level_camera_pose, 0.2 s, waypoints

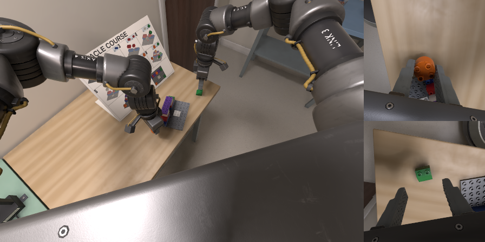R 96 592 533, 0 100 0, -21 0 -98, 56. L -115 586 282, 0 100 -1, -64 1 77, 30. Camera 680, 0 88 47, 100 0 0
R524648383500600500479500402056 L471647320500600499436501577030

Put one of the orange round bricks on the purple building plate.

L476643333500600500433500574000
